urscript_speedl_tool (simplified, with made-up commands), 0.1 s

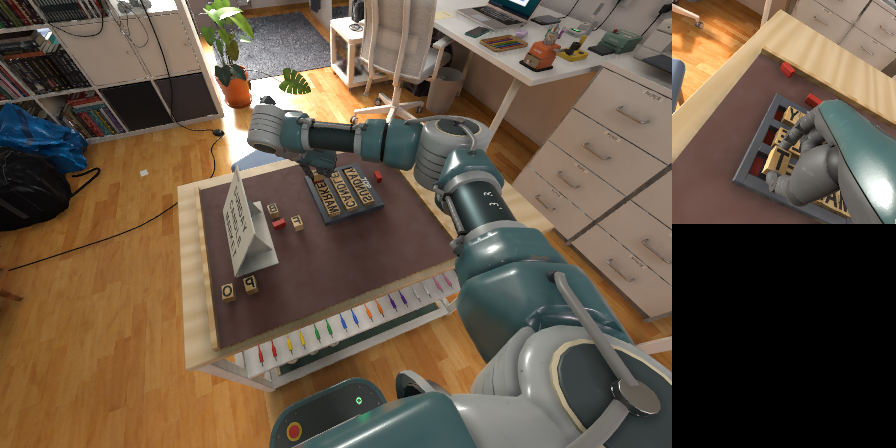R -47 484 519, -7 98 20, 93 0 36, 14, tips 15 27 124, 15 66 125, 7 45 63, -10 42 56, -22 42 51. Base. Camera 549, 0 81 58, 100 0 0

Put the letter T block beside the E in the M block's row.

speedl(in_tool([-0.010, -0.004, 0.060, 0.01, -0.01, -0.04]), a=5)
rq_move(254)
set_thumb([0.000, 0.000, 0.000])
set_index([0.000, 0.000, 0.000])
set_middle([0.000, 0.000, 0.000])
set_ring([0.000, 0.000, 0.000])
set_little([0.000, 0.000, 0.000])
set_base([0.000, 0.000, 0.00])
